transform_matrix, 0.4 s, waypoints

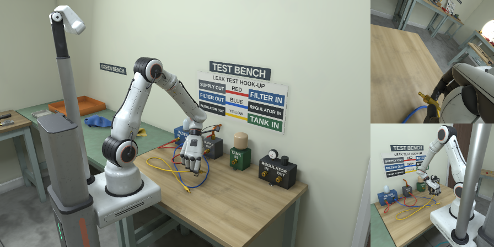R 440 -37 71, -1 1 -100, -74 -67 0, 0, tips 24 52 154, 26 82 155, 9 64 89, -14 61 79, -31 60 72. Base. Camera -395 -1084 874, 55 75 -37, 80 -60 -3
matrix: 0.667 -0.744 -0.013 0.440 -0.744 -0.668 0.015 -0.037 -0.020 0.000 -1.000 0.071; gripper: 0.000; thumb: 0.024 0.052 0.154; index: 0.026 0.082 0.155; middle: 0.009 0.064 0.089; ring: -0.014 0.061 0.079; little: -0.031 0.060 0.072
base: 0.000 0.000 0.000

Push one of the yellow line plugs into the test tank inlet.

matrix: 0.922 -0.386 -0.014 0.520 -0.386 -0.922 0.006 -0.051 -0.015 0.000 -1.000 0.063; thumb: 0.026 0.065 0.147; index: 0.028 0.070 0.149; little: -0.030 0.059 0.073
